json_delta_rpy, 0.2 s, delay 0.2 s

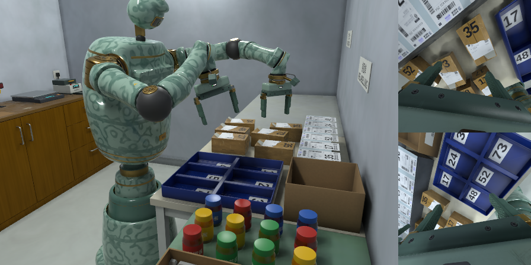R 440 -107 222, 26 7 -96, -74 -63 -24, 110. L 587 158 178, 0 0 -100, -72 -70 0, 101. Base. Camera 745 -1069 475, -35 89 -30, 93 36 -2

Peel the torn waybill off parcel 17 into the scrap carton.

{"left": {"position": {"x": -16.5, "y": -1.9, "z": -5.7}, "rotation": {"roll": -0.8, "pitch": 2.3, "yaw": -13.2}}}
